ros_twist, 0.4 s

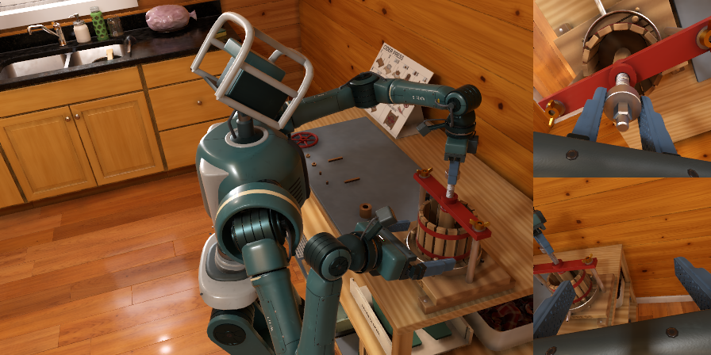R 353 -330 438, 87 39 -31, 41 -91 0, 110. L 536 43 322, 0 -1 -100, 41 91 0, 35. Base. Camera 131 -982 1047, -6 83 -55, 99 0 -10

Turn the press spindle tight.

right_twist: {linear: {x: 0.000, y: 0.000, z: 0.000}, angular: {x: 0.00, y: 0.00, z: 0.00}}
right_gripper: {position: 0.110}
left_twist: {linear: {x: -0.002, y: -0.001, z: 0.001}, angular: {x: 0.01, y: -0.01, z: -0.43}}
left_gripper: {position: 0.000}
cmd_vel: {linear: {x: 0.000, y: 0.000}, angular: {z: 0.000}}
